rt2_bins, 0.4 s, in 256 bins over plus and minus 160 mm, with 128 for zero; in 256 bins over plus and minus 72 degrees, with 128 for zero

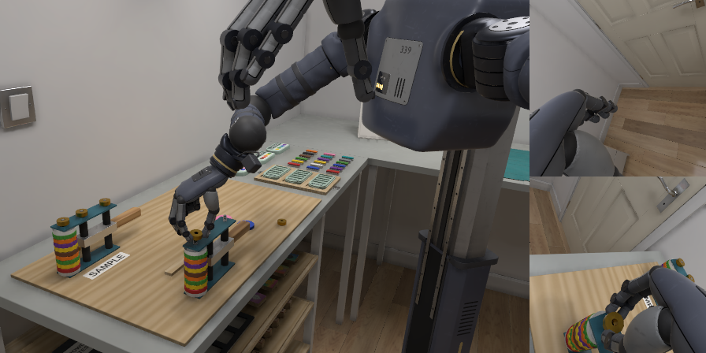R 503 -34 1002, 1 0 -100, 100 0 1, 17, tips 16 29 124, 24 61 125, 7 62 125, -10 43 56, -22 42 51. L 479 414 1362, 0 0 -100, -100 0 0, 96, tips 15 12 123, 21 -106 124, 4 -106 125, -13 -107 122, -28 -104 102. Camera 623 767 1423, -29 -89 -35, -96 29 4

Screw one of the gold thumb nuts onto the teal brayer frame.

0 128 128 133 128 128 128 248 128 128 128 128 128 128 128 128 128 128 128 128 128 128 128 128 128 128 128 128 128 0 128 128 128 128 128 128 128 128 128 128 128 128 128 128 128
